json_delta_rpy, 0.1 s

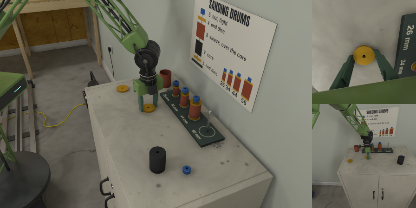R 874 37 7, 0 0 -100, 77 64 0, 55. Base. Camera 1049 -810 656, -13 80 -59, 98 17 1

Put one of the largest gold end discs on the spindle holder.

{"arm": {"position": {"x": 2.7, "y": -1.0, "z": 10.9}, "rotation": {"roll": 0.0, "pitch": 0.0, "yaw": 1.8}, "grip": 0.44}}
